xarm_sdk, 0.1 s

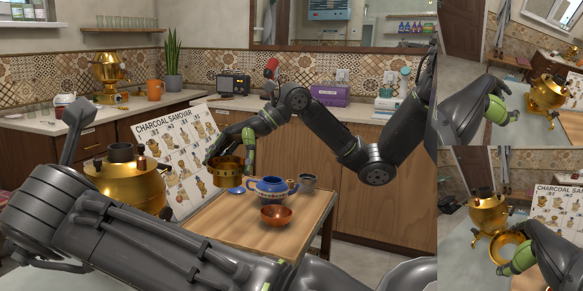R 497 -117 982, 13 57 -81, 97 -23 -1, 87, tips 15 -3 124, 22 103 125, 3 95 125, -13 95 122, -28 96 107. L 593 296 1034, 7 -81 -58, -100 -9 0, 24, tips 15 -20 124, 15 -74 125, 7 -44 74, -10 -40 66, -22 -39 59. Base. Camera 250 688 1279, 31 -91 -28, -95 -32 0
right.set_servo_cartesian([497.3, -116.9, 981.7, -179.6, -35.8, 76.6])
right.set_gripper_position(772)
right.move_thumb(14.8, -3.3, 124.3)
right.move_index(22.1, 102.7, 125.2)
right.move_middle(2.7, 95.2, 125.3)
right.move_ring(-12.8, 95.0, 121.7)
right.move_little(-27.9, 95.7, 106.8)
left.set_servo_cartesian([592.8, 295.9, 1034.2, -179.9, -54.7, -84.9])
left.set_gripper_position(216)
left.move_thumb(15.0, -19.6, 124.1)
left.move_index(15.1, -74.3, 125.4)
left.move_middle(6.6, -43.7, 73.9)
left.move_ring(-9.7, -40.1, 66.1)
left.move_little(-21.7, -39.2, 59.3)
base.move(0.0, 0.0, 0.0)

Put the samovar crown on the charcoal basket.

right.set_servo_cartesian([531.4, -97.9, 1021.7, -179.5, -35.7, 74.5])
right.set_gripper_position(643)
right.move_thumb(16.3, 26.4, 124.4)
right.move_index(18.7, 87.8, 128.2)
right.move_middle(4.6, 81.8, 124.1)
right.move_ring(-12.9, 94.8, 121.7)
right.move_little(-28.0, 96.5, 106.6)
left.set_servo_cartesian([592.7, 295.9, 1034.1, -179.9, -54.7, -84.9])
left.set_gripper_position(215)
left.move_thumb(15.1, -19.7, 124.1)
left.move_index(15.3, -74.2, 125.5)
left.move_middle(6.6, -43.7, 74.0)
left.move_ring(-9.7, -40.1, 65.9)
left.move_little(-21.5, -39.1, 59.3)
